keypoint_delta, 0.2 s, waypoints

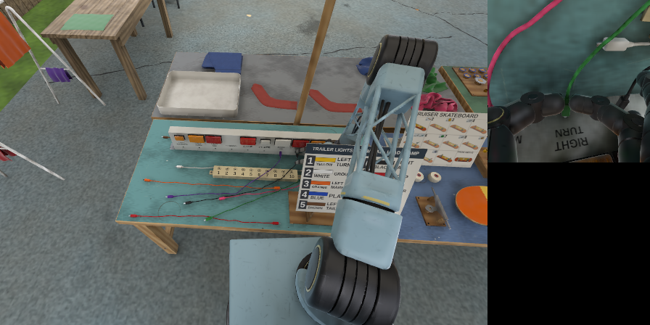R 380 1027 701, -21 91 35, -98 -22 -1, 4, tips 0 -17 159, 30 95 177, 0 10 162, -30 95 176. Base. Head -2 57. Camera 1908, 0 83 55, 100 0 0

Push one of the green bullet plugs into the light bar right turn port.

R503503506489497501498499498t500510494i500499500m500482489r500500500 B500500500 E500500
